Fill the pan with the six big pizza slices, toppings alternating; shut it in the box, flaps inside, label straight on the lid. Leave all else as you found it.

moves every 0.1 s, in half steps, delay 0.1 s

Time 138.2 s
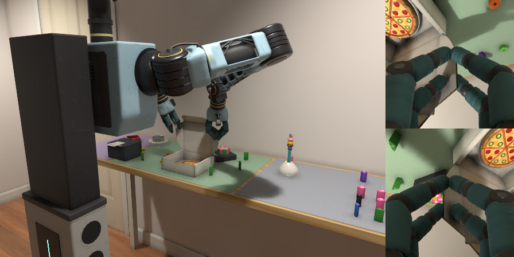C513 R522572537505592539401500513000t519493631i519506630m481508631r481488632e551490453 L478572568535592520452499588000t519508631i519495631m481490631r481509632e383518563

R472498497504572499500e488520541 L510498473501428496500
R472500500503562500500e492550540 L510498476501438499500
R472500503503554500500e504618524 L511498477501446499500
R476498504503546500500e501670510 L510498479501456499500
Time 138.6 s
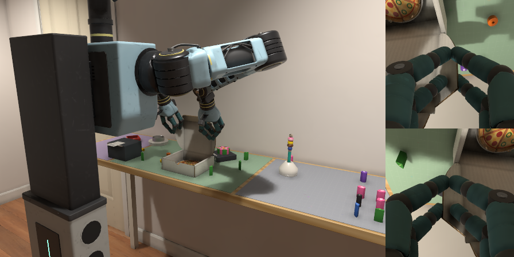C513 R519571537519591537410500545000t519493631i519506630m481508631r481488632e550493457 L479571565527591531426500567000t519508631i519495631m481490631r481510632e389520563

R480498500503532500500e493650507 L513498476501470499500
R480498500e486600509 L515498473
R475500503500506500500e486556511 L520500472500496500500
R470500507500496500500e486526517 L521500473500504500500t500499499i500503498
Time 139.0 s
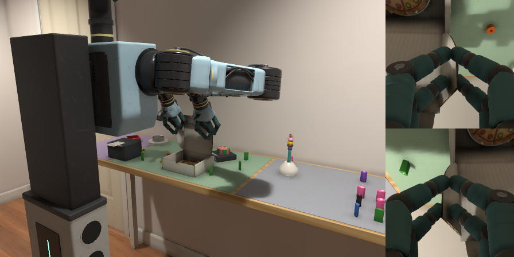C513 R515571538525591534419500559000t519493631i519506630m481506630r481487632e549515459 L481571562522591536416500554000t519508631i519495631m481492630r481510632e395521563

R475500512500490500500 L521500479499512501500
R477500511499480501500t500501499i500497499m500499500r500508497 L520500483497520500500m500501499
R479498507494466506500t500498500i500501500m500503501r500504498 L515498484493534504500t500502500i500499500m500498500r500497498
R482498502492448506500t500494500i500507500m500509501r500499499 L507496484490552504500t500506501i500492501m500493501r500503499
